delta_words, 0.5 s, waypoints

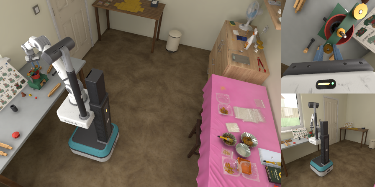R -944 1249 1336, 1 100 -1, -90 0 -44, 29. Base. Camera 1441, 6 77 64, 100 -7 0

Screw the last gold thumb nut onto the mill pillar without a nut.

R left 2 down 1 away 2 tipaway 1 cw 61 close 29 B500500500
